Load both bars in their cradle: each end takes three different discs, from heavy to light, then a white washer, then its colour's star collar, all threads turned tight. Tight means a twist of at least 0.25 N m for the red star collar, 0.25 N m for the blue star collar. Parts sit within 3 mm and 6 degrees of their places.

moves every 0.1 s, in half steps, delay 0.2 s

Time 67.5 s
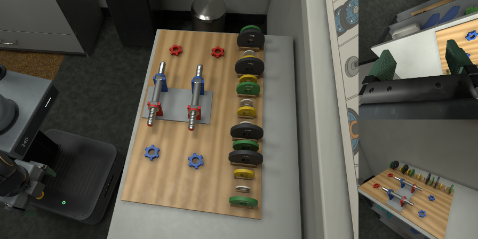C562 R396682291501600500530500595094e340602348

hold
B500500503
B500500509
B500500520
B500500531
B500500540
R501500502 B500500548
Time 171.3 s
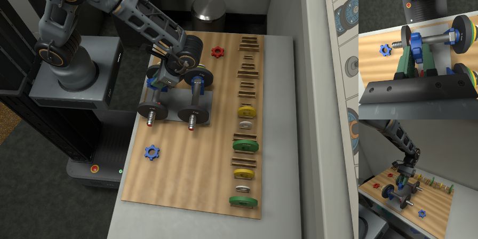C562 R469701389442581509515500599018e430609399

R575530604503500505500
R574536602
R575542598501502502500
R574548593
R576556588502500501500
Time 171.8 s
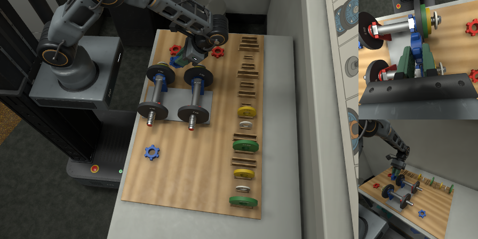C562 R486707413438578509515500599018e446621409

R568560571502500501500
R558562549
R541558523
R525550501
R514538489500500500500
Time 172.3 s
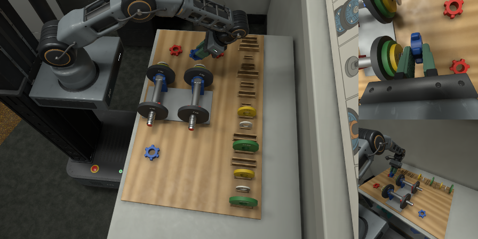C562 R504720432437577510515500599018e460644418

R507524485
R503514490
R501504496
hold
hold
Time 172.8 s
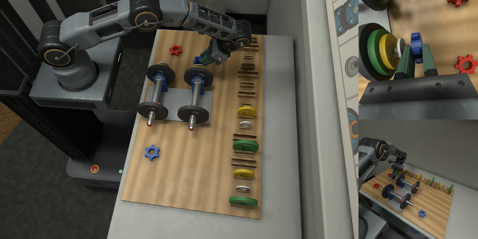C562 R507729430437577510515500599018e464653418

R499500496
R498500491
R499500489
R499498489
R498498491
R498498491501500498500
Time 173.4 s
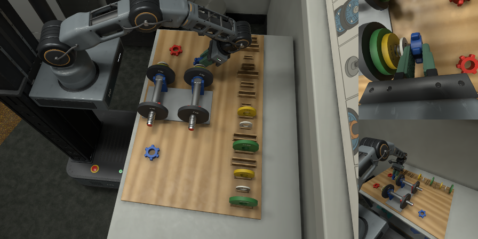C562 R507730429437577510515500599018e464653417

R497498495498500485500
R495496496497500470500
R495496496495500463500
R495496496493500462500
R495496496493500462500
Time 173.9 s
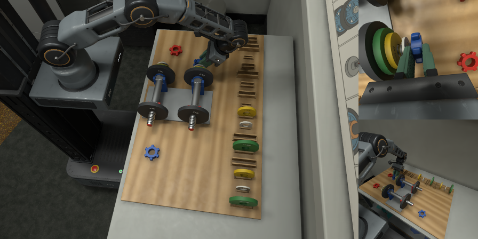C562 R507729428446584509515499599018e461645417

R492496498493500460500
R492498498493500460500
R494498498493500462500
R494498498493500462500
R494500498493500462500
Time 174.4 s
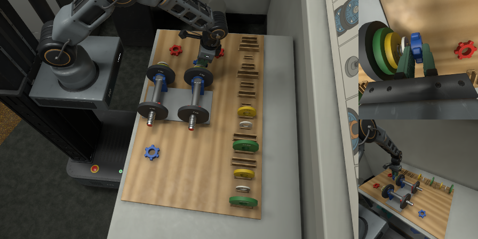C562 R506729428479598505516499599018e450627418

R494500498493500462500
R494500498494500465500
R496500501496500478500
R499500504
hold
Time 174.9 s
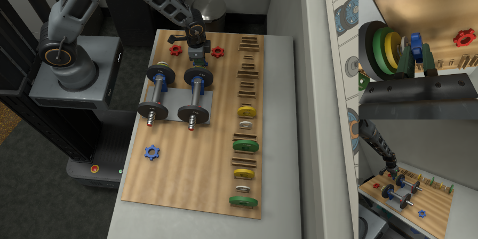C562 R505729428514599499516499599018e441617419

R499500504
hold
R499500504
hold
R499500502
R498500499500500500510
R498500499500500500507
R498500499
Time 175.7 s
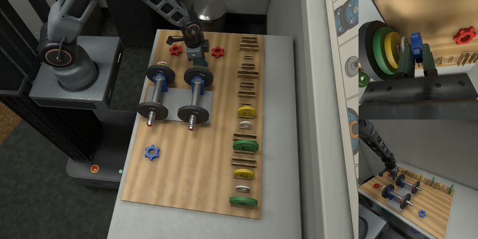C562 R505729428517599498516499599018e440616419

hold
hold
hold
hold
R498492499498498501500
R496484499497492503500
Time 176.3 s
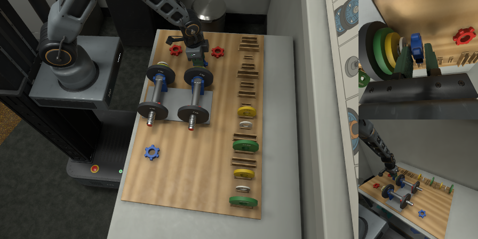C562 R504729428517599498516499599025e440616419

R496476499494482507500
R494474498490472512500
R493472502485462516500
R493472504482452520540
R495472511480444525540
